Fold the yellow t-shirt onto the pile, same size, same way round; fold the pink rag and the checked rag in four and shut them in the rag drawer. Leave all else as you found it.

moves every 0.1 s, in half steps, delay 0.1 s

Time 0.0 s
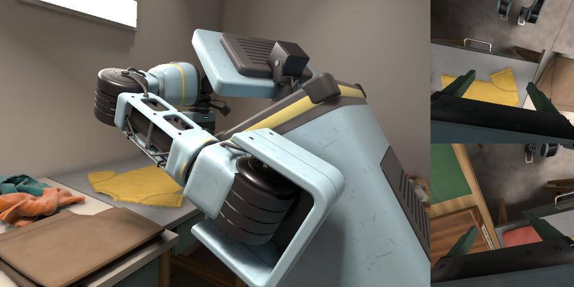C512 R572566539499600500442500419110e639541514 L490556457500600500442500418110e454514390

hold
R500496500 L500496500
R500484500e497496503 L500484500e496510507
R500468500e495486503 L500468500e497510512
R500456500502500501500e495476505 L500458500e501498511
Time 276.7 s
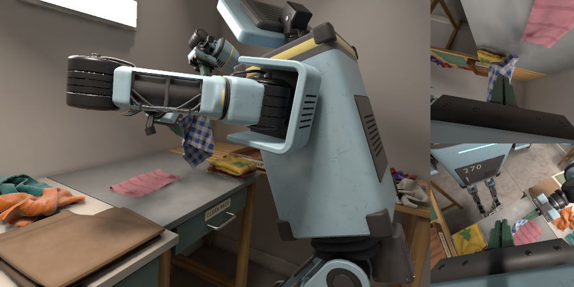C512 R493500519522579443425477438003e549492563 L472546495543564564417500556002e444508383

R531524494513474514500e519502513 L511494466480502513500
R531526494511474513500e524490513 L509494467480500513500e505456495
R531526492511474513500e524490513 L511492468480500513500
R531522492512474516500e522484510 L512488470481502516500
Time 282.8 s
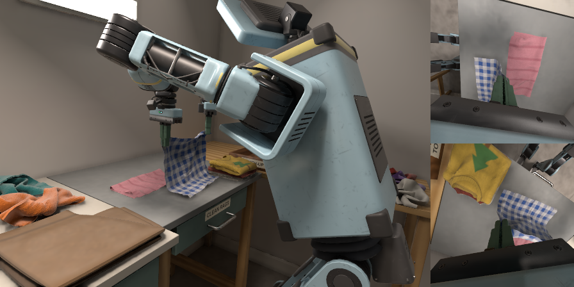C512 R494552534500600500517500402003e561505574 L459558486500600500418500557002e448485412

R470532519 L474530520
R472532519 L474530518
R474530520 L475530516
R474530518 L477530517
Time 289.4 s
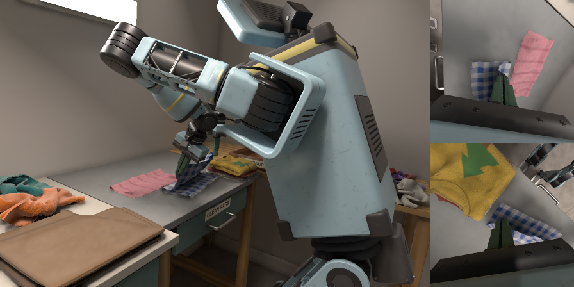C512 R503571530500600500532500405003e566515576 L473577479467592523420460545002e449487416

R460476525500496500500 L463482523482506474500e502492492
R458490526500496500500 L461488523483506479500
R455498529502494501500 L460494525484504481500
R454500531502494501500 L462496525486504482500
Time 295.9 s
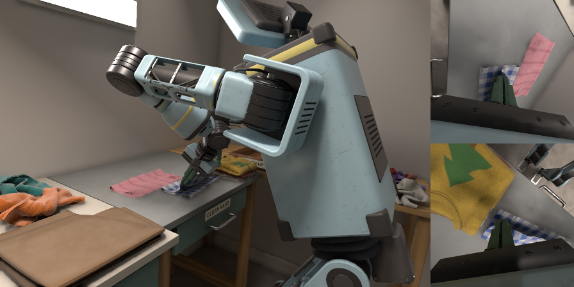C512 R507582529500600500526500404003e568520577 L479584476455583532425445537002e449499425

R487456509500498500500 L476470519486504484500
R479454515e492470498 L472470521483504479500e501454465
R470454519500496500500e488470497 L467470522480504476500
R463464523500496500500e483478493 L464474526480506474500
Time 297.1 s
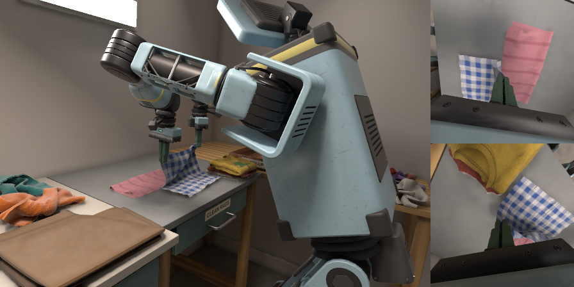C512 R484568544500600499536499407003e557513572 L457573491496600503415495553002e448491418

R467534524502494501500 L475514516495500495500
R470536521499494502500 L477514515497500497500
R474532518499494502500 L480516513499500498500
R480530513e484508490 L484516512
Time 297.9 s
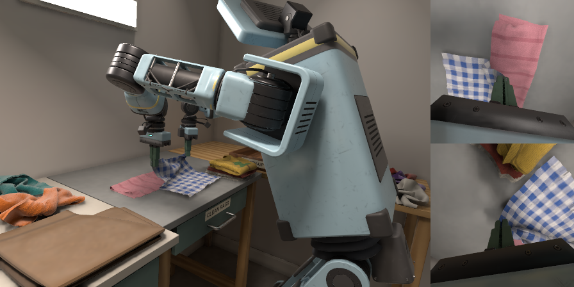C512 R473581551500600500543500410003e549518567 L449579497500600500415500553002e448498424

hold
hold
hold
R502492499 L505496497498500499500
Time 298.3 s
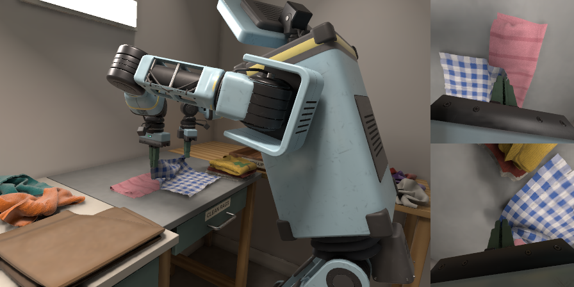C512 R473582551500600500543500410003e549520566 L448580497500600500415500553002e448499425

R505482497 L509492496
R507474496500502500500 L512486495
R510474494 L514484493
R513474491500502500500 L517486492
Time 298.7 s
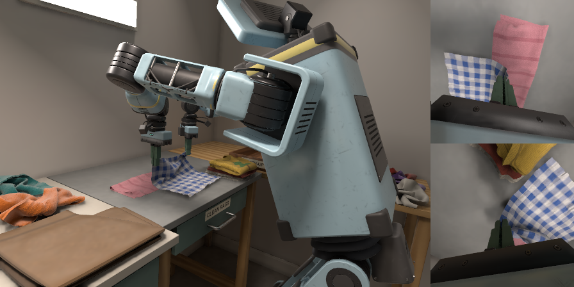C512 R474578551500600500542500409003e550518567 L450578496500600500415500553002e449498424

R517476490501504498500 L519488491
R522478487501506498500 L522488489503500503500
R527480483500506500500 L524488486504498507500e502472486
R532480480500506500500 L527490483506498508500
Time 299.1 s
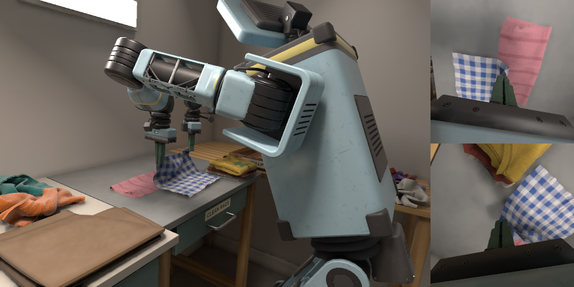C512 R478574548500600500539500408003e552516569 L455575494498600501415498553002e448495422

R537484479498508499500 L529494483506498508500
R539492477501508498500e523490514 L531498484508498510500
R540498475503506497500e520490511 L532500482511498513500
R540504475503504497500e516496509 L532506480512498516500
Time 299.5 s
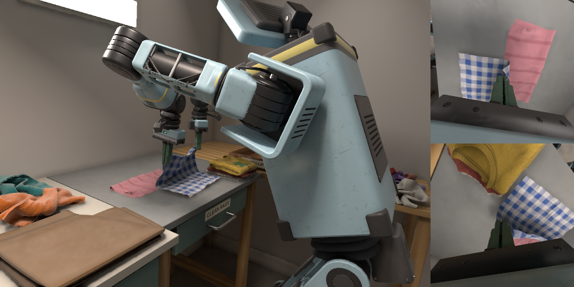C512 R486571543500600501534501406003e557514572 L461574491490599507415488551002e449490419

R542508476505504497500 L532508480512496518500
R542514476505506495500 L534514480512496518500
R540516475505506495500 L534514480514498518500
R537520477505504495500 L532516480516498519500
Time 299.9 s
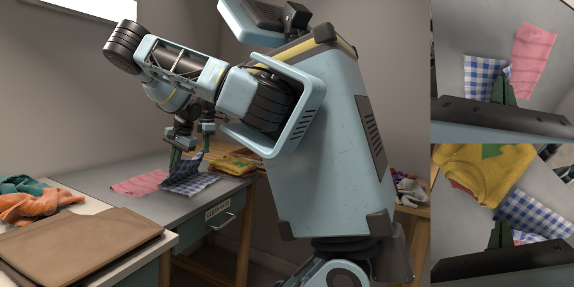C512 R495573538503600505531503405003e561514574 L468576486477596516416472547002e449486418

R534522480505502495500 L532516482516496519500e506504522
R532526482505500495500 L532520482514496518500e506510531
R529530483508500494500e498506499 L529524483516496519500e505522535
R525532484507500496500 L527526484516498519500
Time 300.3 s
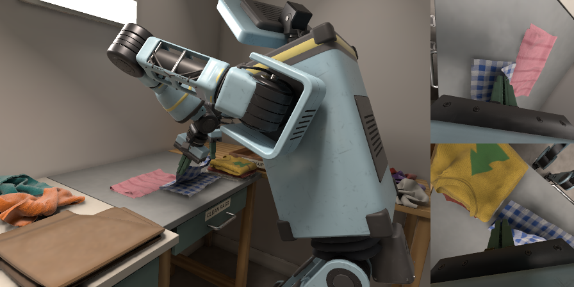C512 R502578534506599509530507405003e562516574 L475580482463590525421456542002e450487422

R521534485505500495500 L523526485514498516500
R517530490505500495500 L520524489513496514500
R517528492505500495500 L517526490510496511500
R512528493505500497500 L517526490508498508500
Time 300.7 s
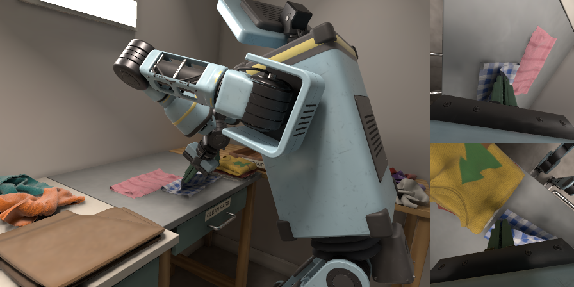C512 R507585531510599514530510405003e560518574 L480586479453582533425443535002e451495430

R510526492505500497500 L513524491507498506500
R510522494 L510522492507498506500
R507518498502500499500 L505518495505498505500
R504512501 L503512497
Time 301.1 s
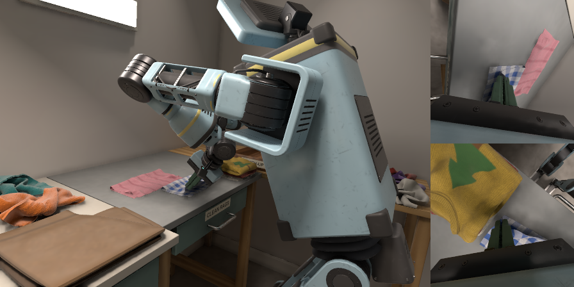C512 R509590530512598516530512405003e559521573 L483591477448578536428438530002e452503435

R500504500
L500500500
hold
hold
R499490502498500501500 L495492503499500498500e499482496
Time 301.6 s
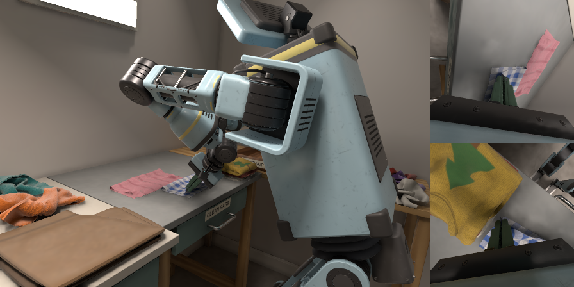C512 R509591530512598517530513405003e559522572 L483592477448577537428437530002e453505436

R498478501497500503500 L490482506495500495500
R493468502495500505500 L488474507492502492500
R491464502493500504500 L485472508490504491500
R488462505493500504500e514476510 L480470511489504489500
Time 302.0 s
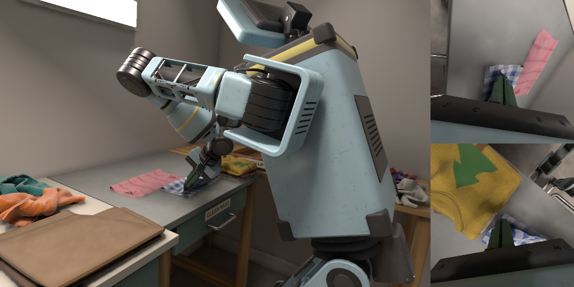C512 R508586531509599514530510405003e560520573 L481588478452581534426442533002e452499433

R485460508492500506500 L478468513489504487500
R480454511492500508500 L473466516486504484500
R476454512490500506500 L471468517482504481500
R469456516490498506500 L466468520480506476500
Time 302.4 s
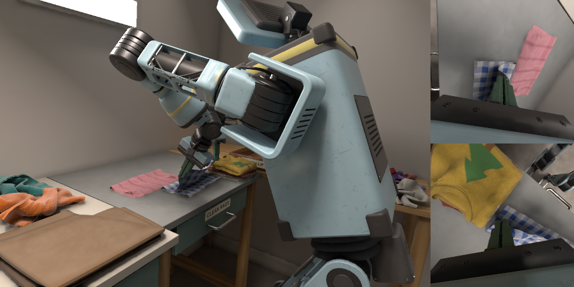C512 R505577532505600507530506405003e563516575 L476581481462589526421454541002e451489425

R461460521490498508500 L463470521478506473500
R456472525492498506500 L461476523480506474500
R453486529495496505500 L458484524481504476500
R450494530498494501500 L456492524483504477500
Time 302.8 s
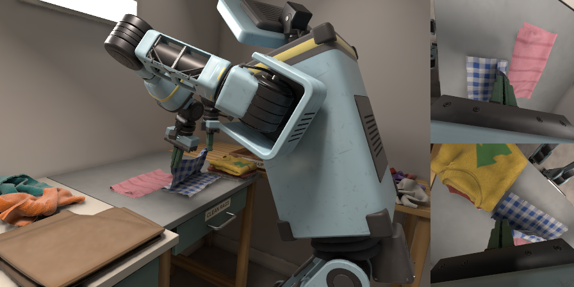C512 R496570537501600500531500405003e564513576 L468575486480597514416476549002e450483418

R448498534499492502500e473494486 L456496524485504479500e496520507
R448504532502492501500 L459500522488502484500e498520516
R452510531502494501500 L463502521491502487500e498520516
R458522526500494500500 L466508520494502490500
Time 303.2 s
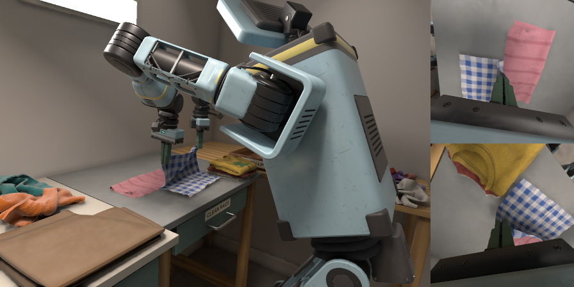C512 R485570544500600500536500407003e558512573 L458574491495600504415493552002e449487419

R460530525499494502500 L470512519495500495500
R465534522499494502500 L473514516495500497500
R472534519502494501500 L476516514497500497500
R476532514502494501500 L478518513
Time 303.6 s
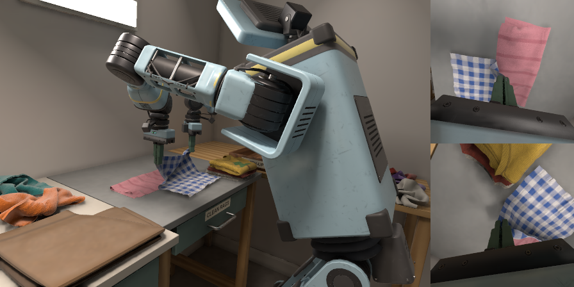C512 R477576549500600500540499409003e553516569 L452577495499600500415499553002e449492423

R478530513500496500500 L483518510
R483528510 L487516509
R487522509500498500500 L490514508
R493514504 L493508504
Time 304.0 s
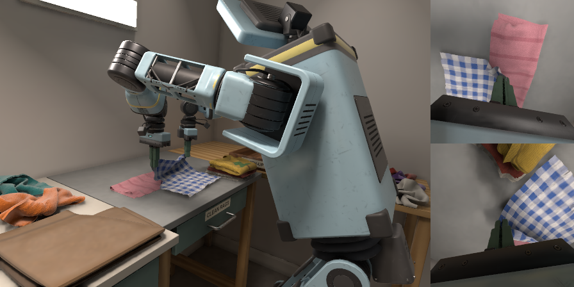C512 R473582551500600500543500410003e549520566 L449580497500600500415500553002e449496425

hold
hold
R505494497 L504496499
R509490496 L507494498
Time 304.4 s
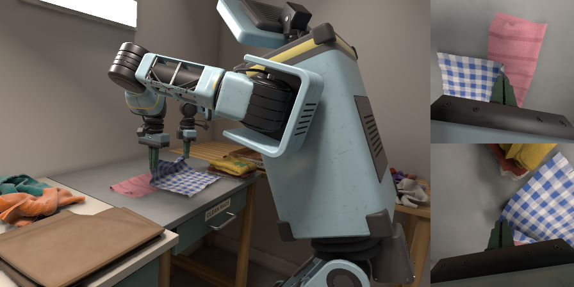C512 R472583551500600500543500410003e548520566 L448581497500600500415500553002e449497426

R512486495 L510492494
R513484491499502502500e512486509 L512490493
R515484490 L512490493
R519484491500502500500 L515490492
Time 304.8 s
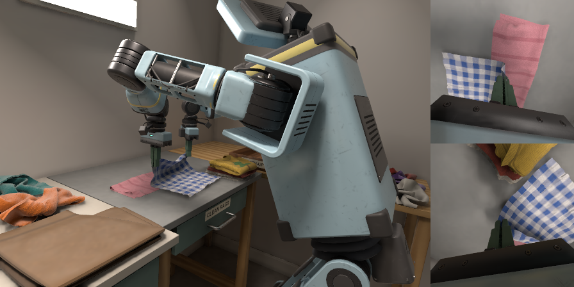C512 R475580550499600500542500409003e550519567 L450579496500600500415499553002e449496425

R520486489 L519494491
R520484487500504500500 L522494489501500502500
R524488486500506500500 L524496488505500505500e503476490
R529490485500506500500 L527494484508500510500
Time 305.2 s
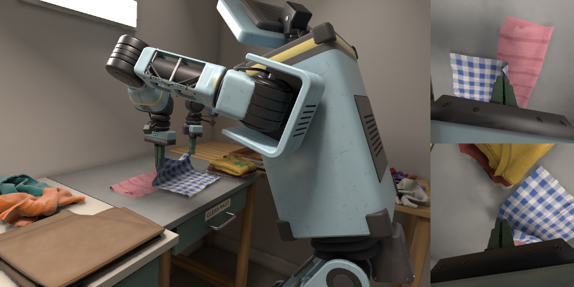C512 R479577547499600500540500408003e553517570 L454578494498600501415498553002e449494423

R531492484500506500500 L529496483509498513500
R532498482501506498500 L530500481509498513500
R529500483501506498500 L527502483510498515500
R529508483503504497500 L527506483512496516500
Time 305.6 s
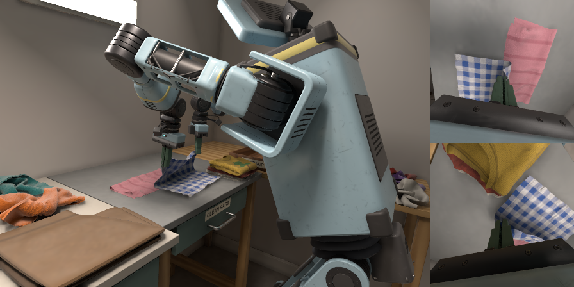C512 R486576544500600501536501407003e558516572 L460577491488599508415486551002e450488420

R529516483505504495500 L529514483512496516500
R529520483505504495500 L529518483514498518500e501502504
R527524483505504497500 L527522483514498518500e493522502
R527526483505504497500 L526522482514496516500
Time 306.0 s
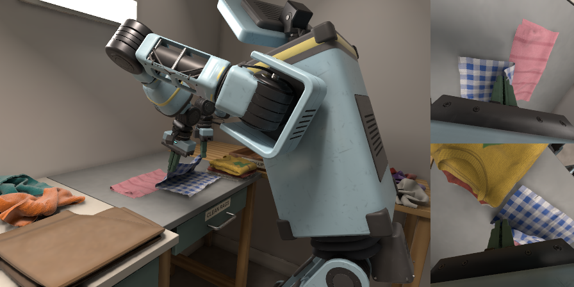C512 R492579540502600504533503406003e560517573 L467580487475595517417470548002e450485420

R527522483505504495500e500502500 L524518486512496516500
R527522484505502495500e498500499 L524520486510498515500
R525522484505502495500 L524520486511498513500
R524522486505502495500 L523520485513496514500
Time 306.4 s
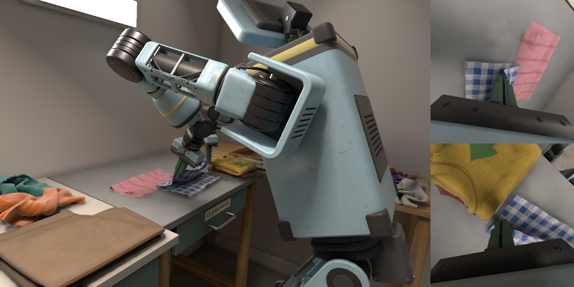C512 R498585537505600508531506405003e560518573 L472585484464590525421457542002e450490423

R523522485505502495500 L521520485511496513500
R523522485505500495500 L520518487509498513500
R523520485505500497500 L522516489510498511500
R522518487505500497500 L520516489508498508500
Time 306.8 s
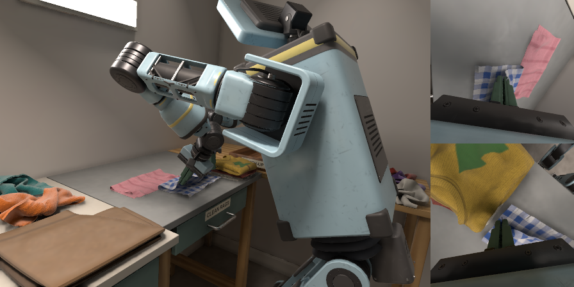C512 R503589534509599512530509405003e559520573 L477589481455584531424446537002e450497428

R520516489505500497500 L518518486506498508500
R518516488505500497500 L516516488506500508500
R517514490 L515514490507500506500
R515514492502500499500 L515512492505500505500
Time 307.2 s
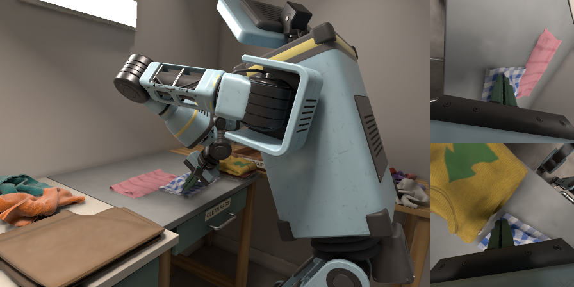C512 R507593531510598516530512405003e559522572 L481592478450579535427440533002e451503432

R512512493502500499500 L512510493503498505500
R510508492502500499500 L510508494503498505500e502524509
R507504496 L505506495
hold
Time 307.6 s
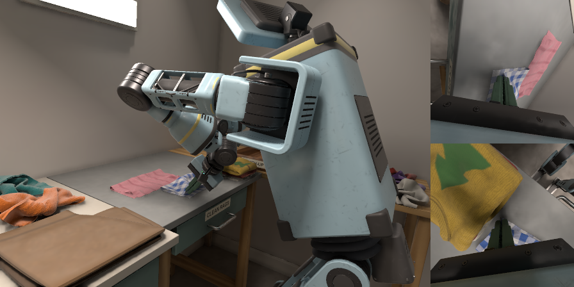C512 R510595530511598517530513406003e559524572 L483594477448577537429437531002e452508435

L500500500
hold
L500500500500500500514
L500500500
hold
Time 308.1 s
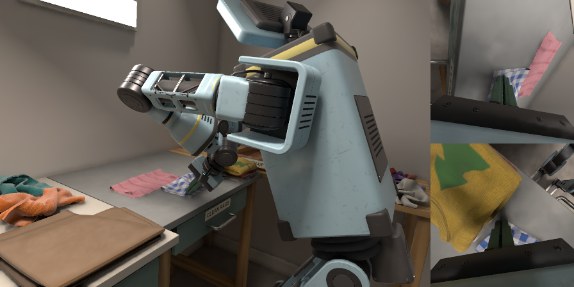C512 R510595530511598517530513406003e559524572 L483594476447577537429437531009e452509435

hold
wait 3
L501494496
R498502499498500501500 L503490488
R498502499495502503500 L501490482499500496500
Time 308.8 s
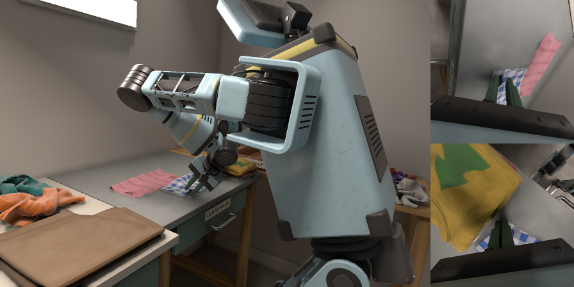C512 R510595530511598517530513406003e559524572 L483593476447577537429436531016e452509435

R501502498493502502500 L498492475496500493500
R501502498493500502500 L496492470494500492500e480496457
R501504498495500505500 L492492467492500490500e475504439
R501504498495500505500 L488490468492498485500e475490431
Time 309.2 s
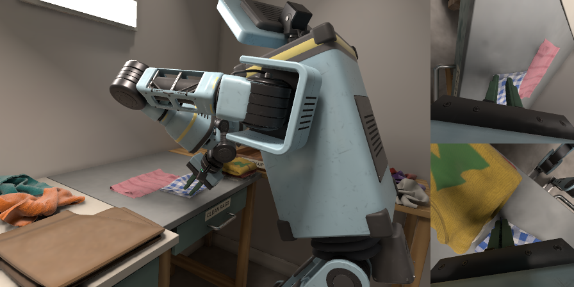C512 R510596529509599512530509405003e561525573 L483592470451580534426441533016e449507429

R500502500493500504500 L484486473489496480500
R500502500492500506500 L483482477487494478500
R500502500492500506500 L483478477485494477500
R500500500493500504500 L485474477487494478500
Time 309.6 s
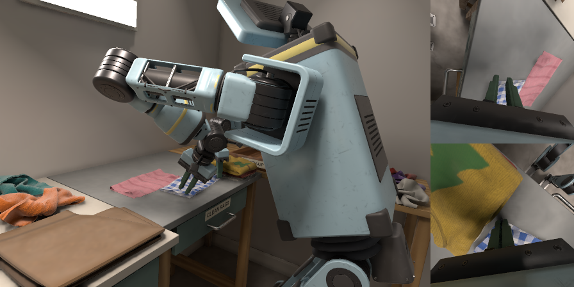C512 R510596529505600507529505405003e564525575 L480588464463589526417456535016e445502414

R500502500493500504500 L487472480487494478500
R501502498495500505500 L488474482489494480500
R500502500495502505500 L491474487490496483500
L492476490492496485500
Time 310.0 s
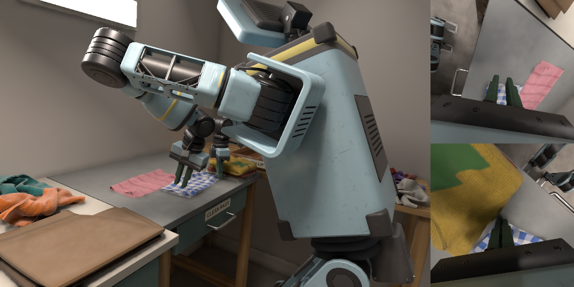C512 R510596529502600502529502404003e568526576 L477582460477596516410472534016e444494402

R500502500498500501500 L494480492493496488500
L495488495
hold
hold
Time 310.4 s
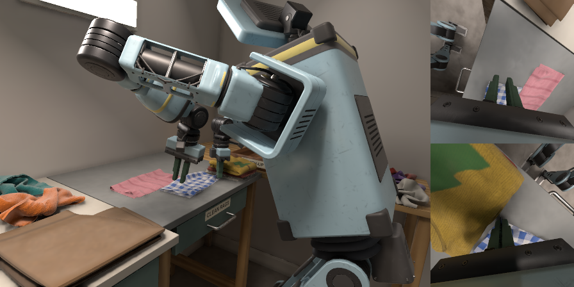C512 R510596529501600501529500404003e569526576 L476579459483598512408480533016e445491396

hold
hold
hold
R500502500
hold
R500504500
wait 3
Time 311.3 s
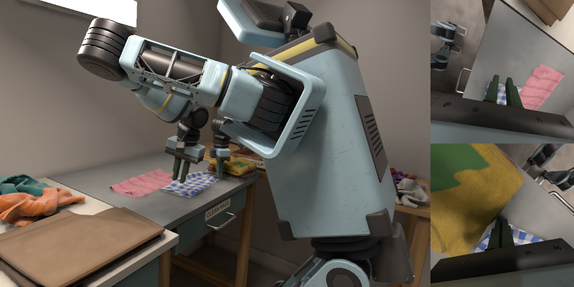C512 R510597529501600501529500404003e569526576 L476579459483598512408480533016e445491396

hold
R500502500
hold
R500504500
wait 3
R500500500498500499529
R501500498
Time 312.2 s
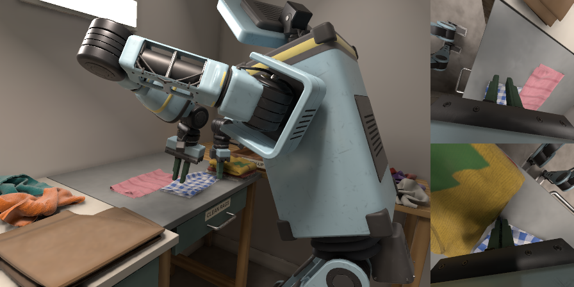C512 R510597529501600501529500404003e569527576 L476579459483598512408480533016e445491396

hold
R501500496
R501500496
R501500496
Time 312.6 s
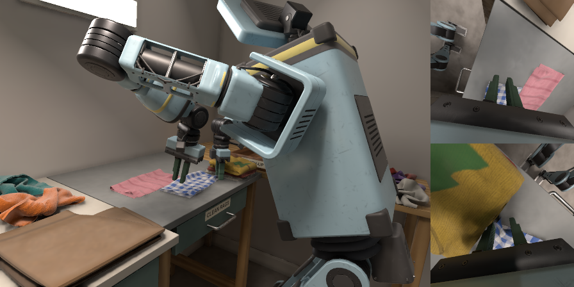C512 R510597529501600500529500404032e569527576 L476579459483598512408480533016e445491396

R501502498
hold
R500502500
R500502500
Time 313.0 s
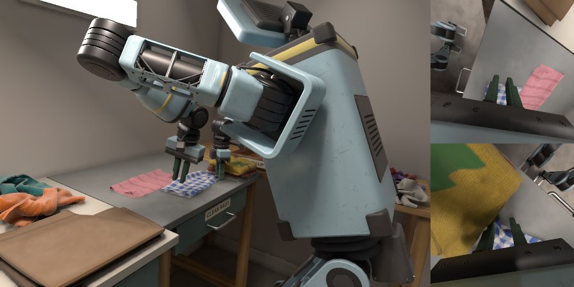C512 R510598528501600500529500404032e569527576 L476579459483598512408480533016e445491396

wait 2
R499490498502500501500
R499476498
R495466497500508500500
R491464495500518500500
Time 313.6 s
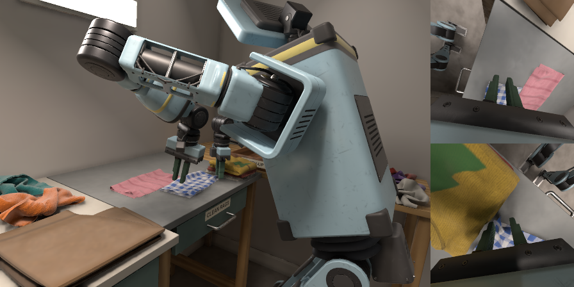C512 R510594528501600501528501404032e569526576 L476579459483598512408480533016e445491396

R479462494500526500500
R469464494500530500500
R458468495499532502500
R456476494500530500500
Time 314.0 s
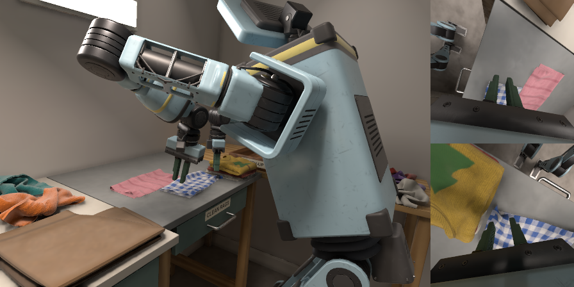C512 R505587526500600500509500400032e565523575 L476579459483598512408480533016e445491396

R457482497500524500500
R464488496500518500500
R478494498499510502500
hold
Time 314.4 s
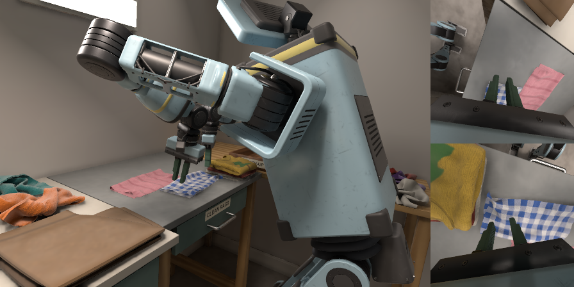C512 R496583525500600500492500400032e559522572 L476579459483598512408480533016e445491396

hold
hold
B499500500
B490500500
B475500500
